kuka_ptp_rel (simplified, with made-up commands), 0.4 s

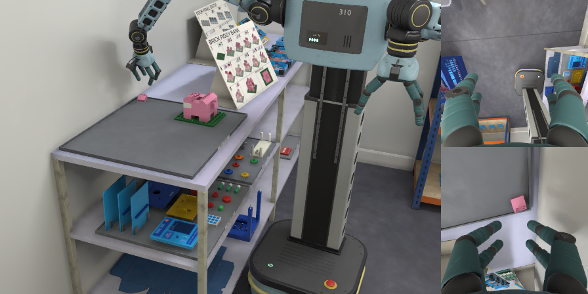R joints -23 118 -72 78 -26 37 -144, 48 -728 107, -36 -12 -93, -8 -98 16, 39, tips 18 -28 131, 19 28 131, -19 27 131, -19 -28 131. L joints 106 49 -93 91 -79 98 -47, 505 236 319, 0 0 -100, 0 -100 0, 112, tips 19 66 131, 19 -66 131, -19 -66 131, -19 66 131. Torso joints 749. Base. Camera 1573 309 728, -81 -37 -45, -43 90 2

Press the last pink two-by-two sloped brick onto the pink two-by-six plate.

R: PTP_REL {A1 -1.51, A2 -5.37, A3 1.51, A4 -2.57, A5 -5.64, A6 -5.52, A7 -3.62}
R: GRIP(39.5)
L: PTP_REL {A1 -0.03, A2 -0.05, A3 -0.02, A4 -0.12, A5 -0.01, A6 -0.01, A7 -0.07}
